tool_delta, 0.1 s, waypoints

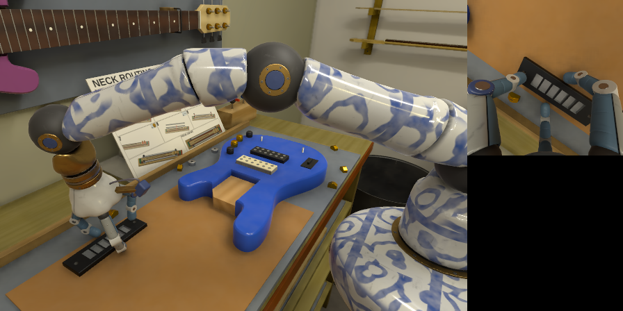R -225 426 488, 13 97 22, -50 26 -83, 67, tips 0 -42 144, 36 20 144, -36 21 144. Base. Camera 459, 1 45 89, 100 -3 0

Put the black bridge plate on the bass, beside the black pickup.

R500502506500500501477t500513489i489494488m511494488 B500501500
